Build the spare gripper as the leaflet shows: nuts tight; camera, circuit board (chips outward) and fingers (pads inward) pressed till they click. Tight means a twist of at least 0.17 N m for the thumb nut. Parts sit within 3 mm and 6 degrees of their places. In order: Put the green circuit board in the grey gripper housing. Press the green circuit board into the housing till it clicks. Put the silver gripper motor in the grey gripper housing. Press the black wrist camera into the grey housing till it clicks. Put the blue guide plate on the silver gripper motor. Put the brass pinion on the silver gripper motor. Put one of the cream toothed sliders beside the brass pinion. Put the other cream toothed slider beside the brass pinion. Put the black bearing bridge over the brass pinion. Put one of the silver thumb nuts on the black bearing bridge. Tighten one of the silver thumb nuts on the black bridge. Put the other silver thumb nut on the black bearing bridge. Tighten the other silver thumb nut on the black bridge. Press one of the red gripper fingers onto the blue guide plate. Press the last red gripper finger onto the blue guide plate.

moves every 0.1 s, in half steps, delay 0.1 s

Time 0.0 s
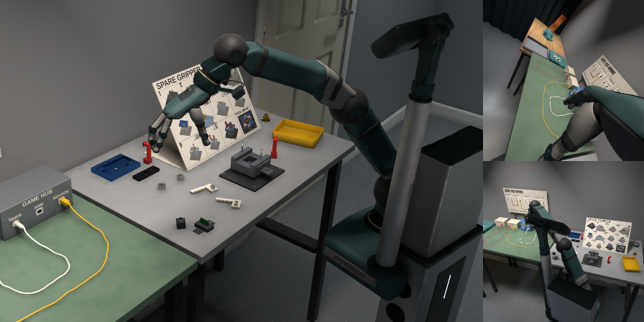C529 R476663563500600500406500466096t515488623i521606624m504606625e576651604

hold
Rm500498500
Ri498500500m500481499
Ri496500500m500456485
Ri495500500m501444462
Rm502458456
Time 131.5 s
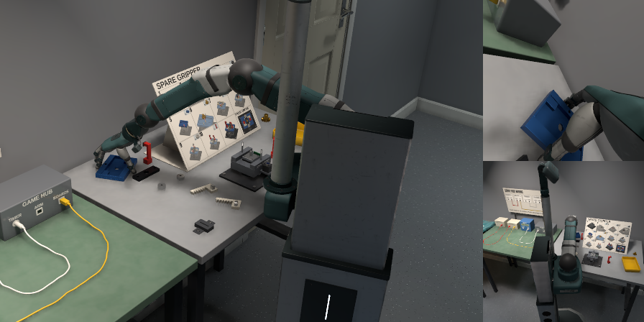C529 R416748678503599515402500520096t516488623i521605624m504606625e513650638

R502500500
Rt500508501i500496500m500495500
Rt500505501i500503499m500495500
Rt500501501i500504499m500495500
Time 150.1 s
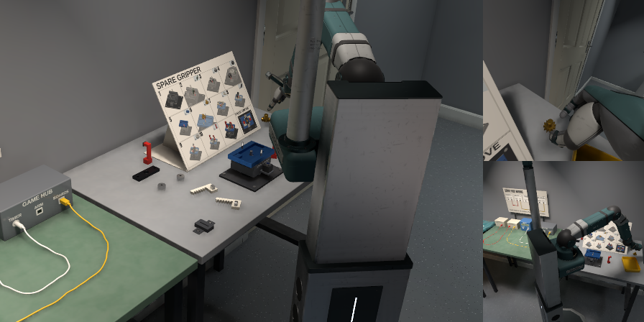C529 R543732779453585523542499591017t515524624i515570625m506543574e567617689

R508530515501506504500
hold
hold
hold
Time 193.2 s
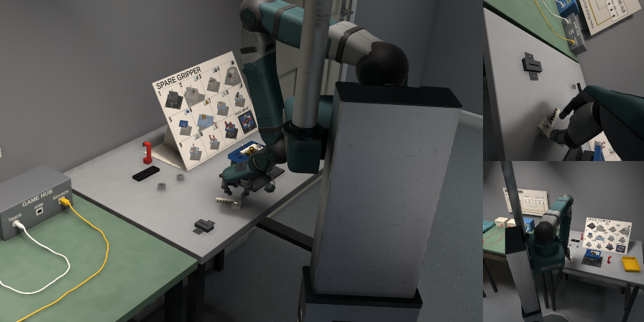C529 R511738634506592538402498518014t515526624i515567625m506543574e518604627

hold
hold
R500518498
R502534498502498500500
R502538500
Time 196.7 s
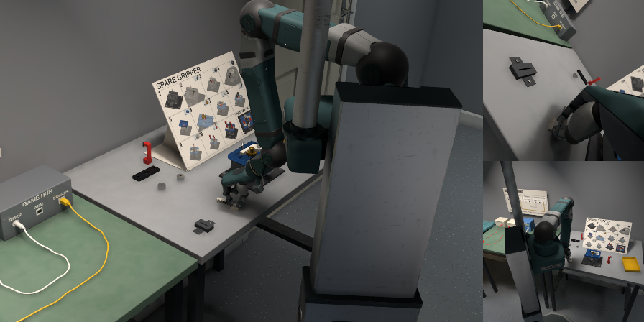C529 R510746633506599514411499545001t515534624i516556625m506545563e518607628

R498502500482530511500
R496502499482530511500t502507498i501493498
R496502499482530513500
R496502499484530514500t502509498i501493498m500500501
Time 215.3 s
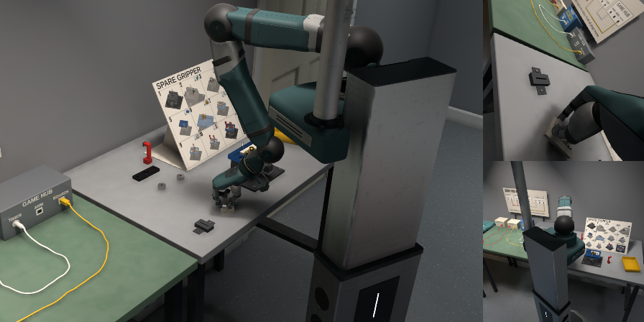C529 R503745629501598520400500507003t515534625i516561627m507543574e496613633

Rt500506500
Rt500506500
Rt500507500i500499500
Rt501504498i501496499
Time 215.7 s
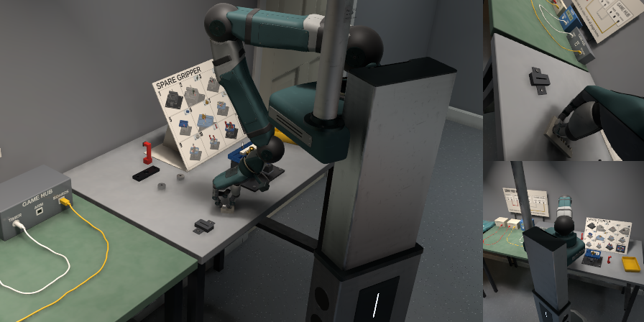C529 R504745629501598520400500507001t514537625i515562626m507543574e496613633

Rt502507497i501492498m500500498
Rt503510496i502487496m500500497
Rm500500497
Rm500500497
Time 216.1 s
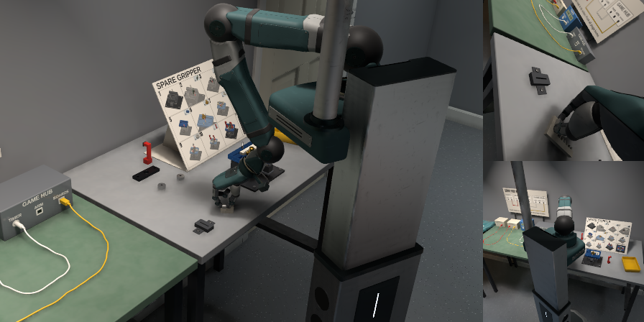C529 R504745629501598520400500507000t514539624i516561625m507543571e496613633

Rm500500497
R500500500m500500497
R500490500m500500497
R500478500t502509497i501491497m500500497
R500470500t501506498i501495498m500500497
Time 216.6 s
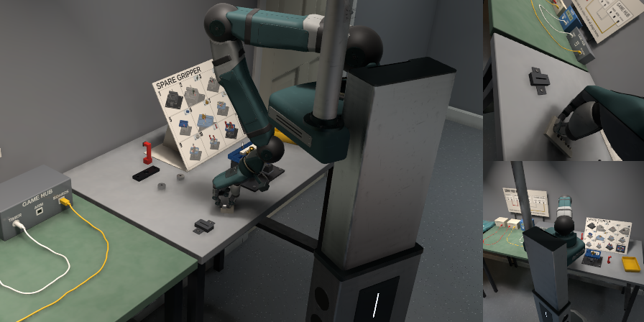C529 R504745629501598520400500507000t515539625i516561625m507544568e496612633

R500470500t501505499i501496499m500501498
R500480500
Ri500495499m500500501
Rt500505498
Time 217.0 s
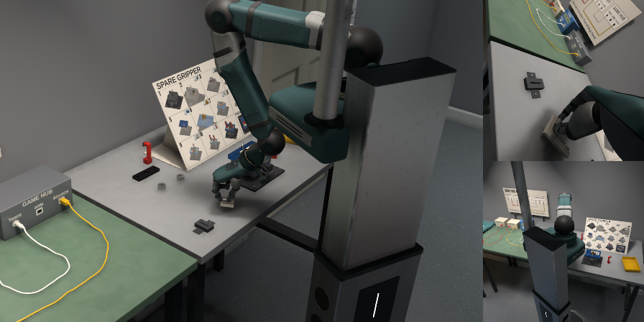C529 R504739629501598520400499507000t515538625i516562625m507544565e496607633

hold
hold
R500474502500500498500
R500448502499500496500
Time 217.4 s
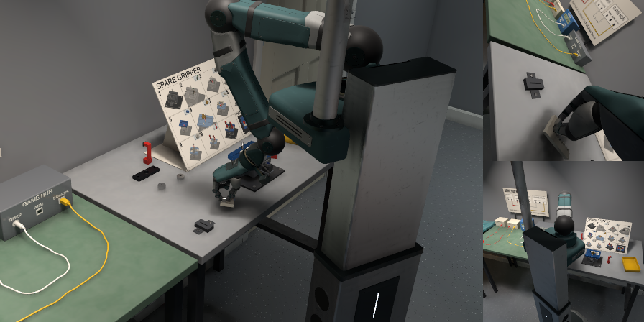C529 R504739629501598520400499507000t515538624i515562625m507544566e496607633

R498424500496500489500
R498412500495500483500
R496408501491500476500i501494498
R495412503490500472500t500506498i501493498
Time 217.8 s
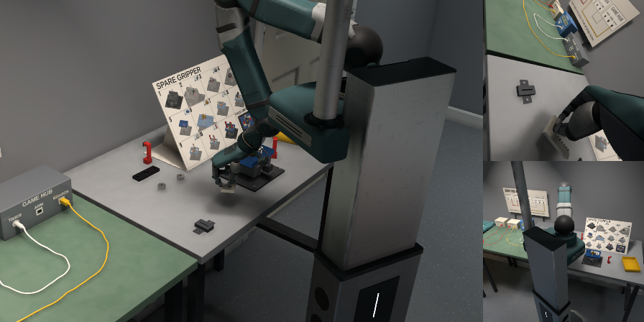C529 R503725629507598517400506507000t515538624i515562625m507544566e501587631

R497420504490500470500t500507498i501492498m500501499
R498434502492500474500t501509497m500501498
R498460502494500485500t501510497i501491497
R498484502t501511497i502489497m500500498
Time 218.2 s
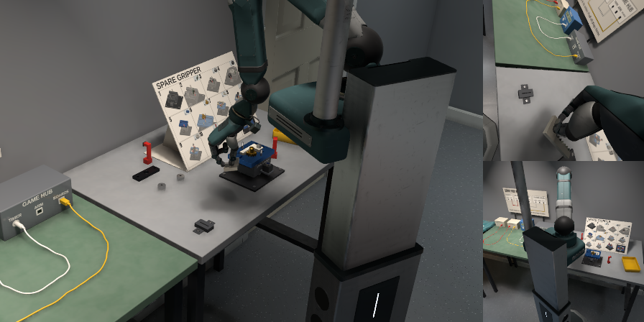C529 R503709629526596512403525506000t515538624i515561625m507545565e514562627

Rt501509497i502491497
Rt501506498i501495498
Rt500505499i500496499m499500501
Rm499500502
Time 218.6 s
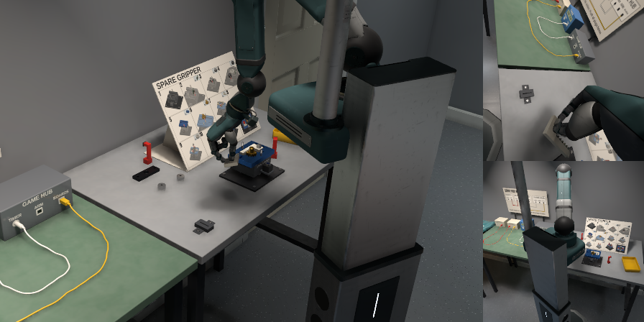C529 R503707630528595511404528506000t515538624i516561625m507545563e516560626

Rm500500503 B500500497
Ri501494498 B500500488
B500500475
B500500462
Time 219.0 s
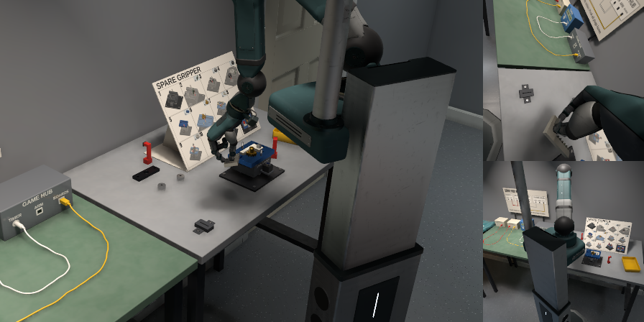C529 R504707630528595510404528507000t514539625i515562626m507544566e517560627

R502500502 B500500450
B500500439
B500500431
B500500426
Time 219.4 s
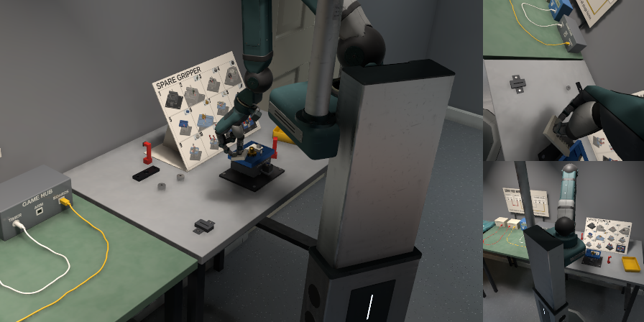C529 R510707641529595506406528520000t514538625i516561625m507544566e522560636

B500500422
B500500420
B500500422
B500500426
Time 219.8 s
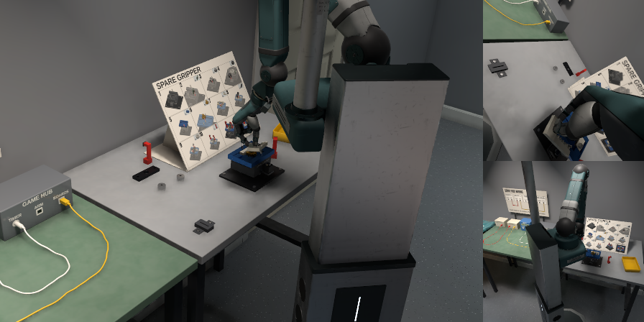C529 R522707656530595500413528540000t514538625i516561625m507544566e533560649

B500500432
B500500439
B500500449
B500500462
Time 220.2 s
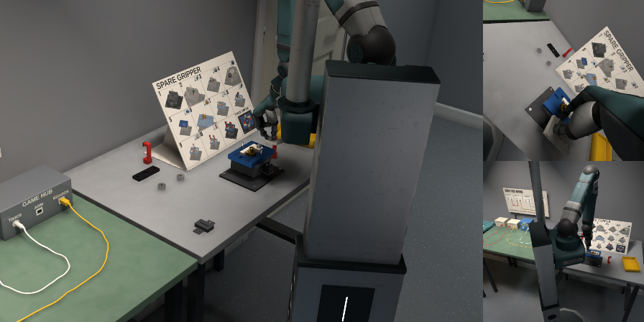C529 R536707668529595494422528557000t514538625i516561625m507544566e545560658

B500500475
B500500488
B494500497
R500500500 B481500500
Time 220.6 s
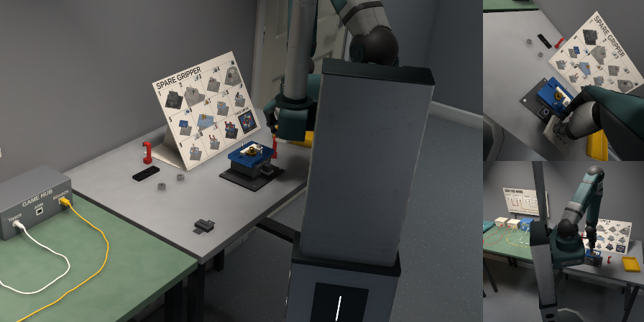C529 R543707671529595491427528563000t514538625i516561625m507544566e551560661

B465500500
B452500500
Rt502505498i501495499 B444500501
R500498498 B442500500
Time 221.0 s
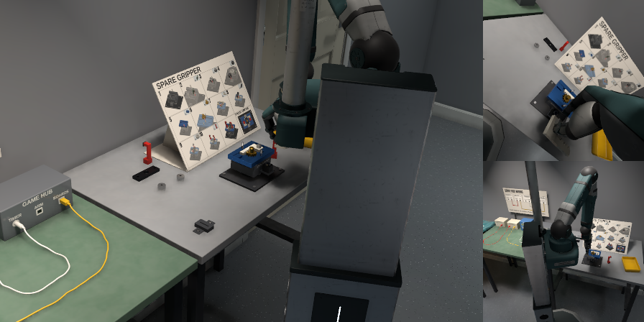C529 R541707659529595491427528563000t514538625i516561625m507544566e549560648

B445500500
B452500499
B464500500
B479500500
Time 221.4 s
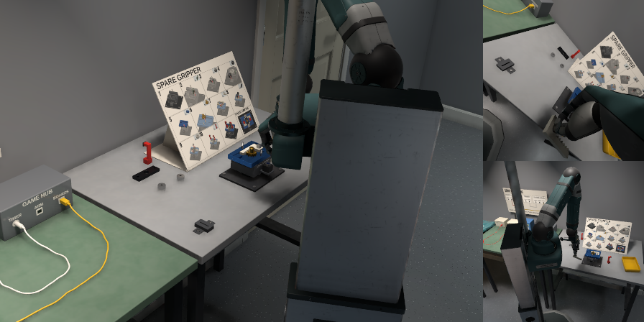C529 R537706636529595491427527563000t516538625i516561625m507544566e546560626

hold
R501502506498500500500
hold
hold
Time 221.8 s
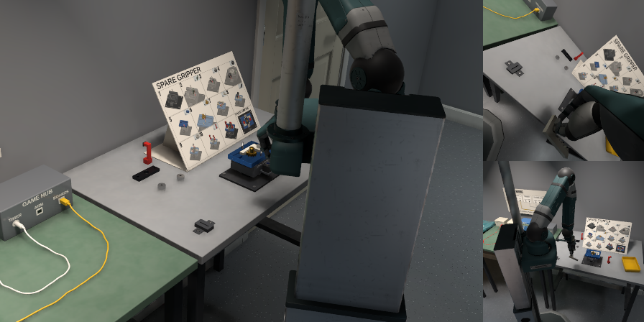C529 R537707631529595491427528563000t516538624i516561625m507544566e545560621

hold
R497482510502500500500
R490468525504498503500
R482472540508498503500
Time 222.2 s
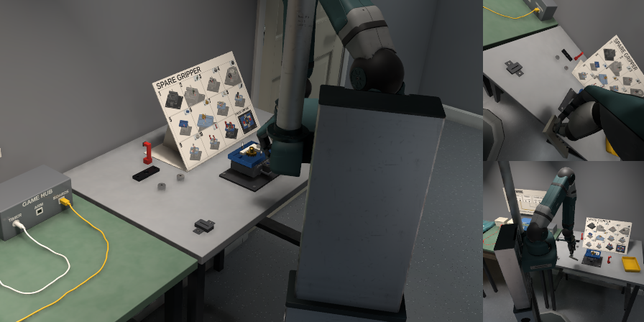C529 R536705632529595491427528563000t516538624i516561625m507544566e546559620

R474486551508496503500
R471496560510496503500t499505499
R470498562510496503500
R471498560510496503500
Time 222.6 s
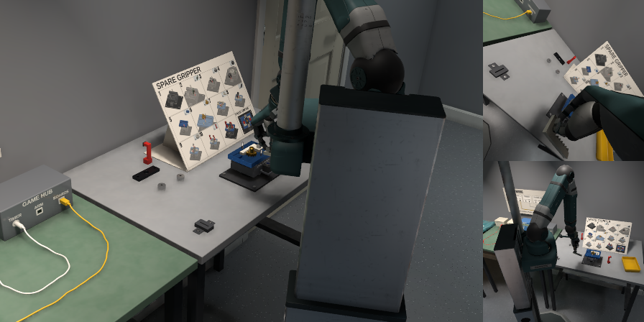C529 R531702642527596497425523563000t515538625i516561625m507544566e547557619

R471498560510496503500
R472502561510498503500
R472504561510498503500
R474510561512496504500
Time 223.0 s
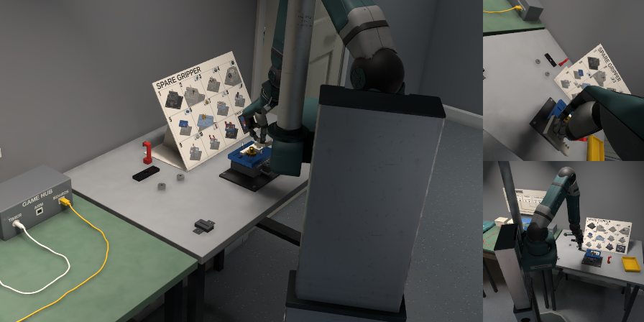C529 R525702655525597504424517562000t514538625i516561625m507544566e547559621

R477516559512496502500
R481526556512498502500t501505498i500494498
R486534554512498504500t502507498i501493498
R488540551510500503500t501505498i500494498
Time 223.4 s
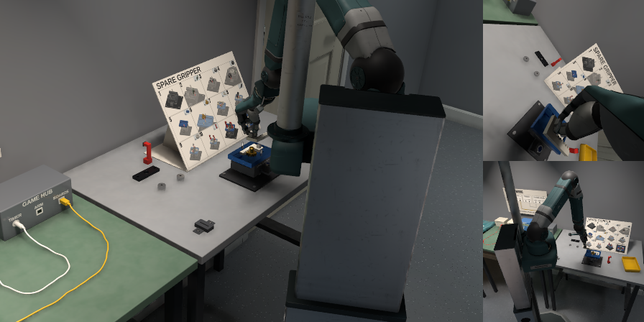C529 R520705668523597512422511562000t514538625i516561625m507544566e545565626

R491544545510500502500t501507498i501494498
R494544527t501508497i501493498m500500499
R498538512504498501500t501509497i501492498m500500498
R500522502t501508497i501493498m500500497
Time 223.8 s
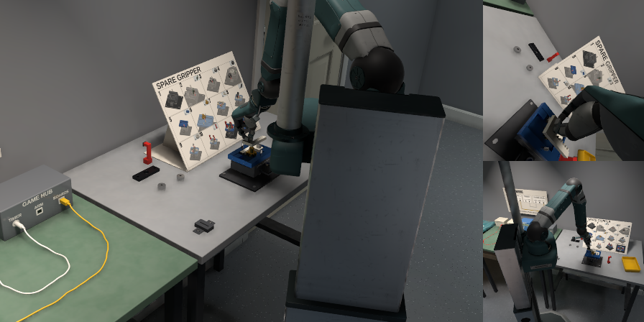C529 R518714677522596518422506562000t515538625i516561625m507544566e543576632

R500508500t500504499i500495499m500500499
Ri501495499m500500501
hold
Rm500500502
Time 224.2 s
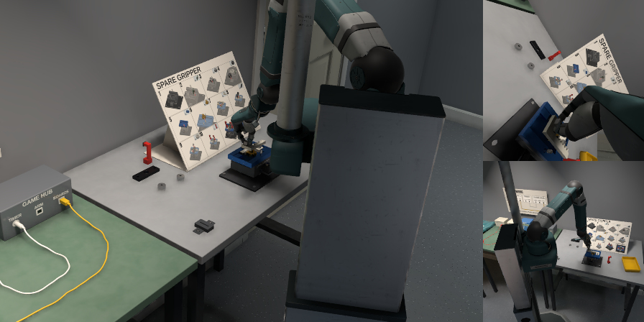C529 R518717677522596519421506561000t515538625i515561625m507544564e542579634

hold
hold
R498516502502498500500
R494532501504496499500
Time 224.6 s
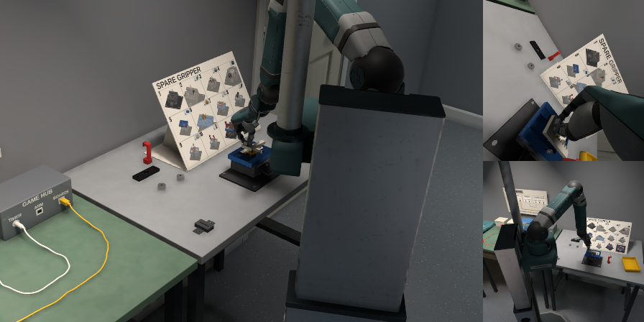C529 R518717677522596519421506561000t515538625i516561625m507544566e542579634

R494534501504496499500
R496524501
R498516498500498500500
R500512498
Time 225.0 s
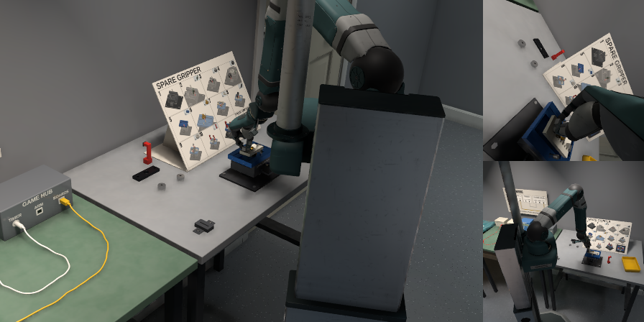C529 R516723678521595521420505560000t515538625i516561625m507544566e540584636

R500510500
R500510500
R500510498
R502510498
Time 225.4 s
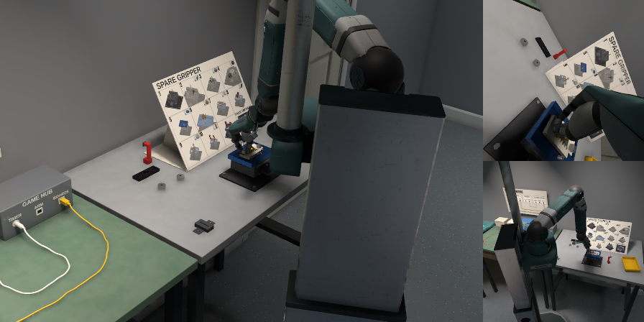C529 R516726677521595521420505559000t515538625i516561625m507544566e540587636

hold
hold
hold
R500506500
